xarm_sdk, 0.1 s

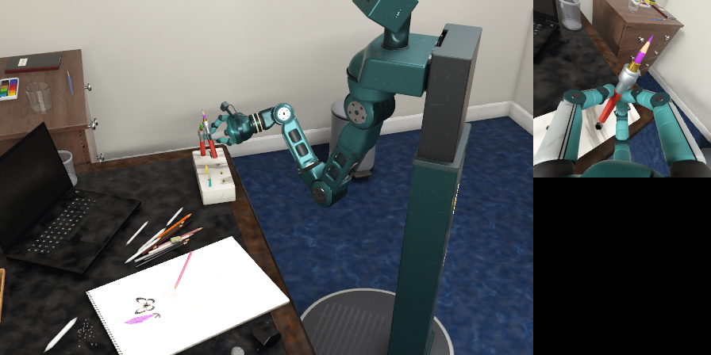R 584 -66 142, 90 -9 -44, -18 -97 -17, 6, tips 0 -21 153, 5 3 146, -6 4 147. Base. Camera -240 1485 1145, 32 -77 -56, -93 -37 -1
arm.set_servo_cartesian([584.4, -66.2, 142.1, -158.7, -62.1, -29.3])
arm.set_gripper_position(34)
arm.move_thumb(0.0, -20.5, 152.9)
arm.move_index(5.2, 3.0, 146.4)
arm.move_middle(-6.2, 3.6, 146.8)
base.move(0.0, 0.0, 0.0)

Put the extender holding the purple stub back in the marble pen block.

arm.set_servo_cartesian([581.1, -64.8, 138.1, -158.7, -62.1, -29.2])
arm.set_gripper_position(0)
arm.move_thumb(0.0, 5.6, 139.0)
arm.move_index(-9.4, -5.2, 136.1)
arm.move_middle(9.5, -5.2, 135.4)
